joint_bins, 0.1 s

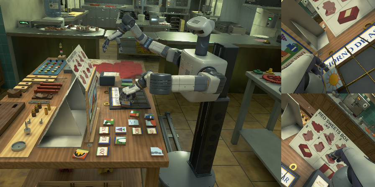R joints 98 62 -59 104 -102 98 -143, 534 -324 279, 0 0 -100, 100 0 0, 96, tips 15 -12 123, 21 106 124, 4 106 125, -13 107 122, -28 104 102. L joints 98 17 -106 119 44 -83 106, 490 -28 27, 16 -1 -99, -98 9 -16, 32, tips 15 -14 124, 15 -78 125, 7 -45 63, -10 -43 56, -22 -42 51. Torso joints 600. Base. Camera 718 1161 667, -24 -87 -43, -97 23 6

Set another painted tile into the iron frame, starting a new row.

128 128 128 128 128 128 128 255 128 128 128 128 128 128 128 128 128 128 128 128 128 128 128 128 128 128 128 128 128 128 45 127 135 129 127 122 129 128 128 128 128 128 128 128 128 128 128 128 128 128
